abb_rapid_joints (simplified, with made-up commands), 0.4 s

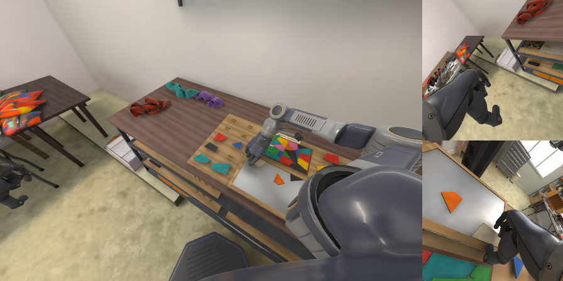R joints 74 84 -106 82 122 -85 -118, 373 -334 861, 6 4 -100, -49 87 0, 25, tips 16 18 106, 16 73 108, 6 43 71, -10 40 64, -22 39 58. L joints 95 94 -84 109 79 -61 30, 432 420 1012, 0 0 -100, -98 -20 0, 31, tips 15 -15 108, 16 -79 109, 6 -43 74, -10 -40 66, -21 -39 59. Torso joints 559. Base. Camera 106 -26 1417, 61 -22 -76, -34 -94 0
T_ROB_R: MoveAbsJ [73.6,83.9,-105.9,81.9,122.3,-85.0,-118.1], v10, fine, tool0;
T_ROB_R: g_MoveTo 25.1;
T_ROB_R: Set_thumb [16.1,18.2,106.4];
T_ROB_R: Set_index [16.4,73.2,108.2];
T_ROB_R: Set_middle [6.2,43.4,71.1];
T_ROB_R: Set_ring [-9.8,40.0,63.9];
T_ROB_R: Set_little [-21.7,38.9,57.9];
T_ROB_L: MoveAbsJ [95.4,94.2,-83.9,109.3,78.8,-61.4,29.6], v10, fine, tool0;
T_ROB_L: g_MoveTo 31.4;
T_ROB_L: Set_thumb [15.4,-14.8,108.5];
T_ROB_L: Set_index [15.5,-79.0,109.0];
T_ROB_L: Set_middle [6.4,-43.3,74.3];
T_ROB_L: Set_ring [-10.0,-40.3,65.8];
T_ROB_L: Set_little [-21.4,-39.2,59.4];
Set_torso [558.9];
Set_base [0.0,0.0,0.0];

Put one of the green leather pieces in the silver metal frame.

T_ROB_R: MoveAbsJ [73.7,84.1,-105.7,82.0,122.4,-85.2,-118.0], v10, fine, tool0;
T_ROB_R: g_MoveTo 29.1;
T_ROB_R: Set_thumb [15.6,16.8,106.8];
T_ROB_R: Set_index [15.8,77.9,108.2];
T_ROB_R: Set_middle [6.1,43.3,73.7];
T_ROB_R: Set_ring [-9.8,40.0,66.1];
T_ROB_R: Set_little [-21.7,38.9,58.9];
T_ROB_L: g_MoveTo 31.5;
T_ROB_L: Set_thumb [15.3,-14.8,109.4];
T_ROB_L: Set_index [15.5,-78.3,109.4];
T_ROB_L: Set_middle [6.5,-43.3,74.8];
T_ROB_L: Set_ring [-10.0,-40.3,66.2];
T_ROB_L: Set_little [-20.7,-39.1,59.4];
